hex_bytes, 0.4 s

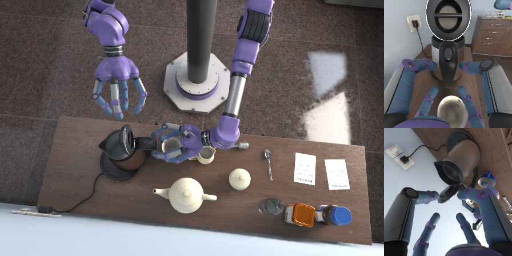R -229 901 338, 4 64 -76, 100 0 5, 70, tips 0 -45 179, 45 0 179, 0 45 179, -44 0 179. L -118 1083 255, -94 34 -7, -29 -67 69, 80, tips 0 50 179, 51 0 179, 0 -50 179, -51 0 179. Camera 1232, 1 96 29, 100 -1 0

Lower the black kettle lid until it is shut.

800801801800800800A4A80080080080080080080080080080080080080A8288B27DF8857EAC148007798027258008038008DB8028DB800802
